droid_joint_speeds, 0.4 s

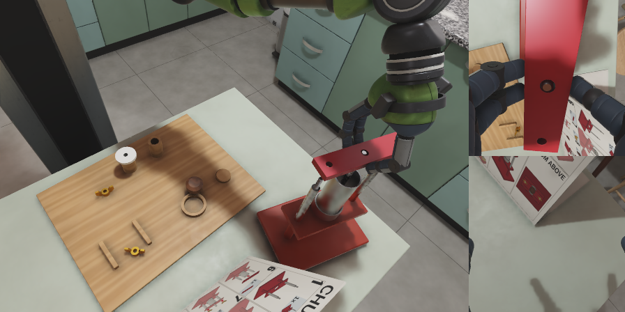R joints 26 15 76 37 -114 1, 567 -304 210, 51 38 -77, 78 -59 22, 126, tips 0 -75 146, 12 74 147, -12 74 147. L joints 13 23 86 19 -76 151, 650 321 308, -2 0 -100, 96 -29 -2, 33, tips 0 26 145, 12 -24 146, -12 -24 146. Torso joints 822. Base. Camera 726 -43 677, -42 42 -80, 63 78 8

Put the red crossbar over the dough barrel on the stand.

[0.00, 0.00, 0.00, 0.00, 0.00, 0.00, 0.00, 0.000, 0.000, 0.000, 0.000, 0.000, 0.000, 0.000, 0.000, 0.000, 0.00, -0.03, -0.12, 0.01, 0.14, -0.05, 0.86, 0.000, 0.000, 0.000, 0.000, 0.000, 0.000, 0.000, 0.000, 0.000, 0.000, 0.000, 0.000, 0.000]
